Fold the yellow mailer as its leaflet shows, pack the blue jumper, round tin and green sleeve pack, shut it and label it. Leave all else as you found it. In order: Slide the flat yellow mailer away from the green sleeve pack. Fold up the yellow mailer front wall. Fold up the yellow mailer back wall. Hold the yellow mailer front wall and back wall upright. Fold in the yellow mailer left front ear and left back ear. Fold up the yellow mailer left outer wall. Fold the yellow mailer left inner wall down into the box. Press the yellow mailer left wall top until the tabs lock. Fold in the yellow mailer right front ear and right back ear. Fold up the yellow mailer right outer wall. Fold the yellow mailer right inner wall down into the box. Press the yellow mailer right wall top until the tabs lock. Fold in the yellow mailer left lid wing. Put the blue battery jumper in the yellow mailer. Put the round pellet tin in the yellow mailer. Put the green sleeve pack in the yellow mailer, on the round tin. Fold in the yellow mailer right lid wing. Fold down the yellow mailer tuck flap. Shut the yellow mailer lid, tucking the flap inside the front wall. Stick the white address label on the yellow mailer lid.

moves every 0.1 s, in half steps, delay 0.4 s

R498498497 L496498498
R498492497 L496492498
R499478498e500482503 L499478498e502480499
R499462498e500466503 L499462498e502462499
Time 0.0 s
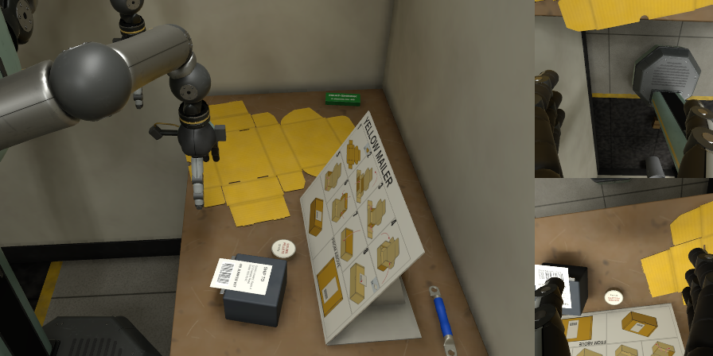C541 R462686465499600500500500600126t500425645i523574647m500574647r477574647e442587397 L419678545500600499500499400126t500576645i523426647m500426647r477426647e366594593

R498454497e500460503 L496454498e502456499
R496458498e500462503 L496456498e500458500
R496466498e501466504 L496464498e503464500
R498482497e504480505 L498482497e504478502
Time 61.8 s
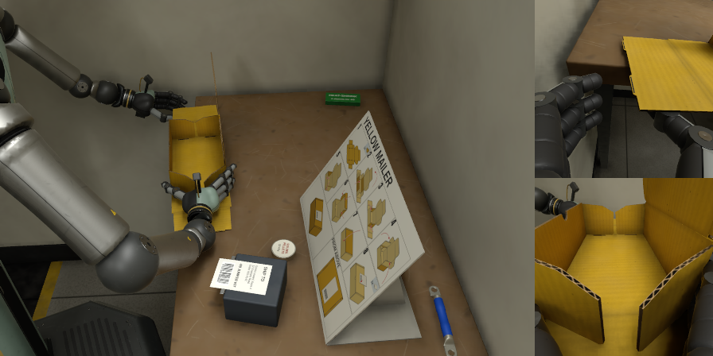C541 R453729513492512599599492509126t500403631i523586642m500576645r477576646e442665388 L424739608594534501502498400045t500532645i523469647m500469646r477469646e313654588

L510444470475508514500
L516450465477510515500
L521456461478512517500
L528460461478514517500
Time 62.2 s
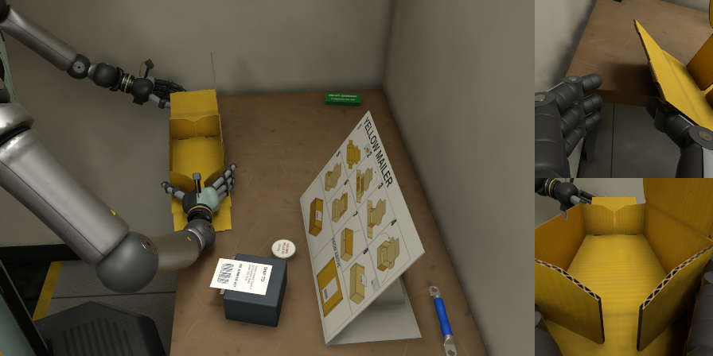C541 R453729513492512599599492508126t500403631i523586642m500576645r477576646e442665388 L425726605592540496501486401046t500533645i523469647m500469646r477469646e309642594

L534468459479514519500
L537476456479514519500
L539478455483514518500t500501499
L539482455488514517500
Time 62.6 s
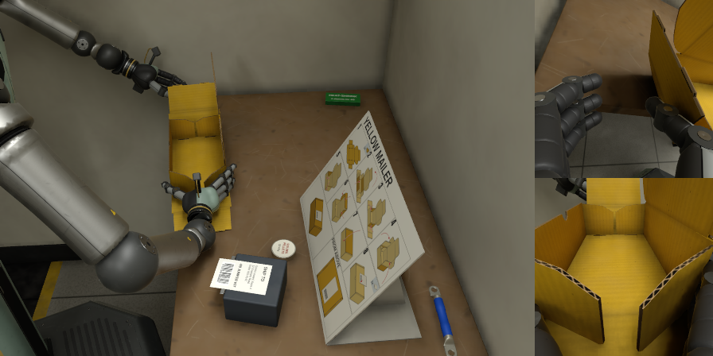C541 R453729513492512599599492508126t500403631i523586642m500576645r477576646e442665388 L429716597586548481497468405046t500533645i523469647m500469646r477469646e309632599

L538486454489512516500
L536490458491510514500
L532496456494510512500t500501500
L527502457498508511500
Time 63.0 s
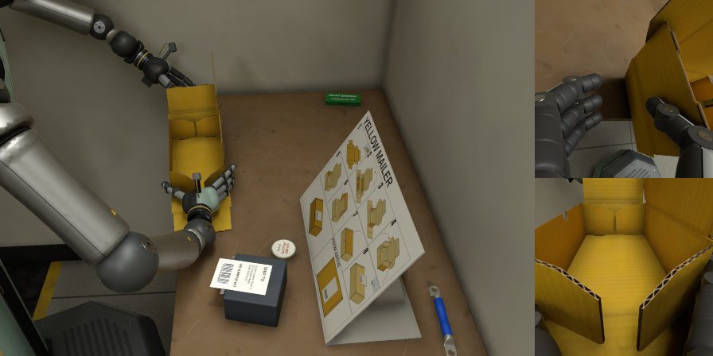C541 R453729513492512599599492509126t500403631i523586642m500576645r477576646e442665388 L437711587576554465493454412047t500533645i523469647m500469646r477469646e315634600

L524510459500506510500t500502501
L521516461500504507500
L519522465504504505500t500504502
L518528471515502503500t500504501
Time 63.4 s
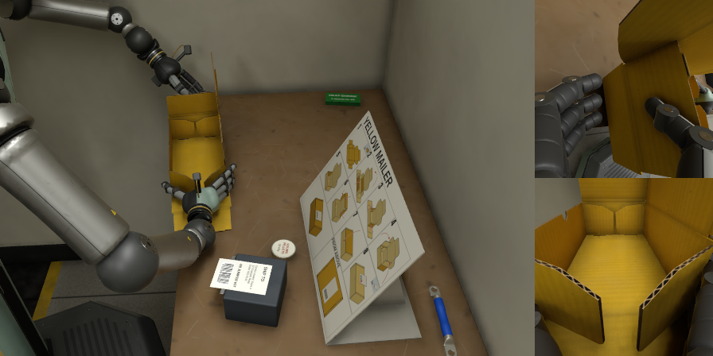C541 R453729513492512599599492508126t500403631i523586642m500576645r477576646e442665388 L445710578568559456491448415045t500531644i523469647m500469646r477469646e324643598

L517532477530500500500t500503501
L515534481542500496500
L513538487548498494500
L510538493551498494500
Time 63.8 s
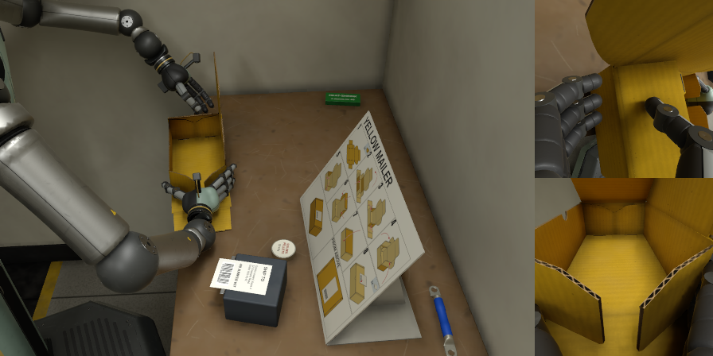C541 R453729513492512599599492508126t500403631i523586642m500576645r477576646e442665388 L449713571563563455491449415046t500532645i523469647m500469646r477469646e331647596

L509536496551498494500
L504530499540498497500t500499500
L498516501522498499500t500498500
L497506502
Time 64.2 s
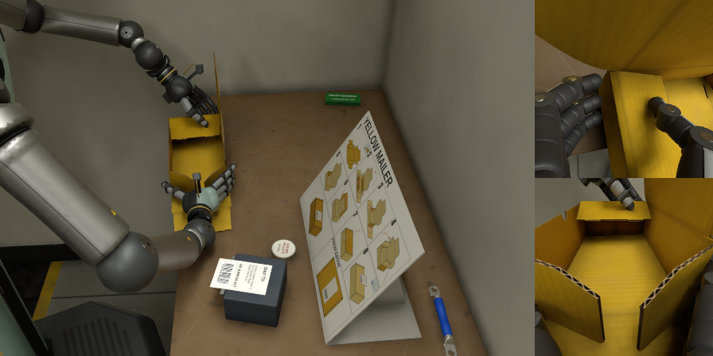C541 R453729513492512599599492508126t500403631i523586642m500576645r477576646e442665388 L452720568565572476490477403049t500535645i523469647m500469646r477469646e333651594

Lt500497500
Lt500497500
Lt500496500
hold
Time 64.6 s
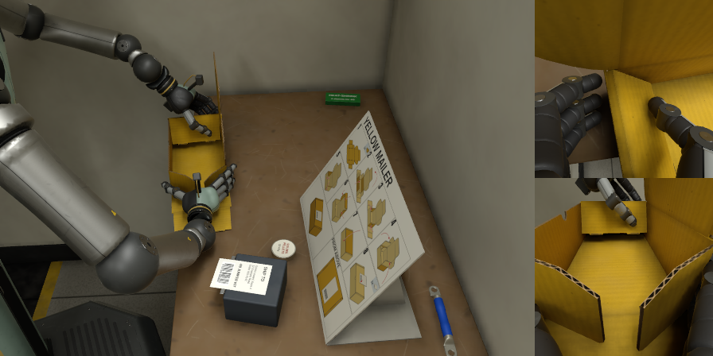C541 R453729513492512599599492508126t500403631i523586642m500576645r477576646e442665388 L453724568566574493490499401049t500535645i523469647m500469646r477469646e334654592

Lt500497499
Lt500497499
hold
Lt500498500i500502500m500501500r500501500
